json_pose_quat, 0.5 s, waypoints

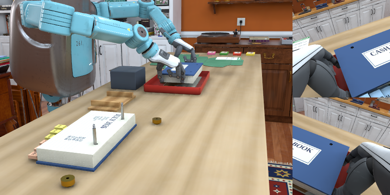R 586 -143 50, 1 45 -89, 100 -4 -1, 41, tips 9 10 124, 12 87 125, 6 44 73. L 591 121 53, 1 -45 -89, -100 -2 0, 41, tips 8 -9 124, 12 -87 125, 6 -44 72. Base. Camera 824 -1281 309, -28 92 -27, 96 28 -2
{"right": {"position": [0.586, -0.143, 0.050], "rotation": [0.164, -0.704, -0.672, -0.163], "gripper": 0.041, "thumb": [0.009, 0.010, 0.124], "index": [0.012, 0.087, 0.125], "middle": [0.006, 0.044, 0.073]}, "left": {"position": [0.591, 0.121, 0.053], "rotation": [0.163, 0.695, -0.681, 0.165], "gripper": 0.041, "thumb": [0.008, -0.009, 0.124], "index": [0.012, -0.087, 0.125], "middle": [0.006, -0.044, 0.072]}, "base": [0.000, 0.000, 0.000]}

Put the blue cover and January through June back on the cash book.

{"right": {"position": [0.585, -0.131, 0.064], "rotation": [0.171, -0.692, -0.680, -0.171], "gripper": 0.040, "thumb": [0.016, 0.009, 0.124], "index": [0.015, 0.084, 0.125]}, "left": {"position": [0.588, 0.110, 0.067], "rotation": [0.171, 0.684, -0.689, 0.171], "thumb": [0.015, -0.009, 0.125], "index": [0.015, -0.085, 0.125]}}
